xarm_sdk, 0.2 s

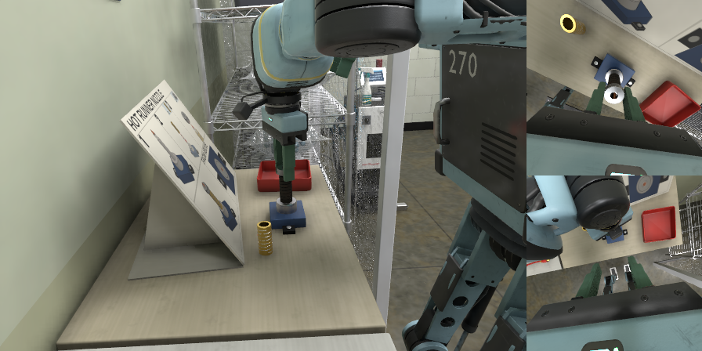R 297 -61 295, 35 0 -94, 0 -100 0, 48. L 402 -61 107, 0 0 -100, 31 -95 0, 31. Base. Camera 440 609 375, 1 -93 -38, -100 2 -6
right.set_servo_cartesian([297.5, -60.5, 295.2, 179.9, -20.2, -0.1])
right.set_gripper_position(374)
left.set_servo_cartesian([402.1, -61.3, 106.6, -179.9, -0.2, 17.9])
left.set_gripper_position(239)
base.move(0.0, 0.0, 0.0)

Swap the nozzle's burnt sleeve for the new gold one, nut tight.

right.set_servo_cartesian([297.4, -61.0, 295.5, 179.9, -20.3, -0.1])
right.set_gripper_position(377)
left.set_servo_cartesian([401.2, -61.7, 106.6, -180.4, -0.2, 45.9])
left.set_gripper_position(10)
